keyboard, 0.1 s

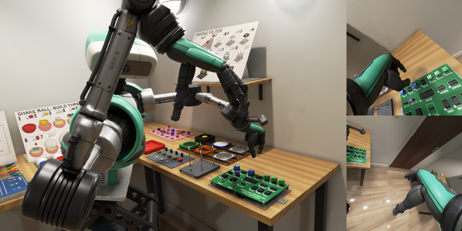R 54 102 471, 0 100 -1, 100 0 6, 96, tips 15 -12 123, 21 106 124, 4 106 125, -13 107 122, -28 104 102. L 282 372 925, 4 100 8, -77 8 -63, 11, tips 15 -28 124, 16 -65 125, 7 -43 69, -10 -40 65, -21 -39 58. Base. Camera 486, -2 21 98, 100 9 0

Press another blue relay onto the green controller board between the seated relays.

L> a10 r12 w24 ring 0 0 1
